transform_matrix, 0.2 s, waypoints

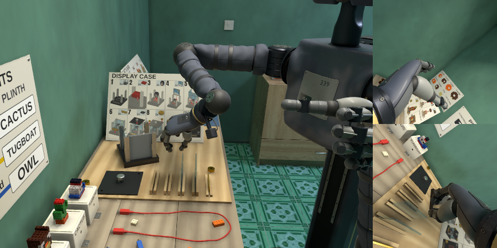R 465 -198 146, -8 -37 -92, 93 -37 7, 20, tips 15 30 125, 24 65 126, 6 64 125, -10 40 66, -21 39 60. L 517 364 481, 95 -28 14, -25 -95 -21, 96, tips 15 12 123, 21 -106 124, 4 -106 125, -13 -107 122, -28 -104 102. Base. Camera 792 610 608, -37 -84 -40, -92 40 3
right matrix: 0.370 0.925 -0.084 0.465 0.849 -0.373 -0.374 -0.198 -0.378 0.067 -0.924 0.146; gripper: 0.020; thumb: 0.015 0.030 0.125; index: 0.024 0.065 0.126; middle: 0.006 0.064 0.125; ring: -0.010 0.040 0.066; little: -0.021 0.039 0.060
left matrix: -0.195 -0.245 0.950 0.517 -0.168 -0.946 -0.279 0.364 0.966 -0.214 0.143 0.481; gripper: 0.096; thumb: 0.015 0.012 0.123; index: 0.021 -0.106 0.124; middle: 0.004 -0.106 0.125; ring: -0.013 -0.107 0.122; little: -0.028 -0.104 0.102
base: 0.000 0.000 0.000

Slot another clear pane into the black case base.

right matrix: 0.394 0.911 -0.121 0.452 0.820 -0.408 -0.401 -0.177 -0.415 0.059 -0.908 0.133; thumb: 0.015 0.029 0.125; middle: 0.006 0.064 0.126; ring: -0.010 0.041 0.066
left matrix: -0.196 -0.246 0.949 0.516 -0.169 -0.945 -0.280 0.364 0.966 -0.215 0.144 0.481
